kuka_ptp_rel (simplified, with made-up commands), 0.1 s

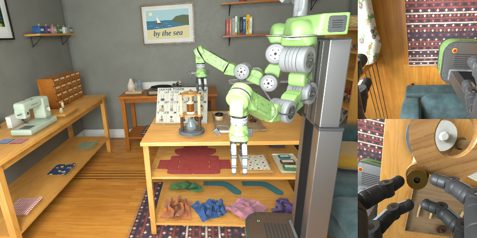R joints 21 10 89 19 105 165 157, 513 -376 315, 0 0 -100, 29 -96 0, 32, tips 17 -24 146, 18 24 146, -18 12 142, -18 -13 142. L joints 48 -25 85 57 75 -164 117, 325 475 218, 1 0 -100, 0 -100 0, 126, tips 18 74 147, 18 -74 147, -18 -74 147, -18 74 147. Torso joints 748. Base. Camera 394 1386 685, 15 -94 -31, -99 -14 -5

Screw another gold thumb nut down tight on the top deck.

R: PTP_REL {A1 1.92, A2 2.44, A3 -0.46, A4 -2.41, A5 1.43, A6 -1.47, A7 -4.47}
R: GRIP(35.1)
R: SET_thumb({thumb_x 0.2, thumb_y 1.5, thumb_z 0.9})
R: SET_index({index_x 0.0, index_y -1.1, index_z -0.3})
R: SET_middle({middle_x 0.0, middle_y 2.0, middle_z 0.0})
R: SET_ring({ring_x 0.0, ring_y -0.9, ring_z 0.0})
L: PTP_REL {A1 -0.08, A2 -0.10, A3 0.11, A4 0.02, A5 -0.02, A6 -0.02, A7 0.08}
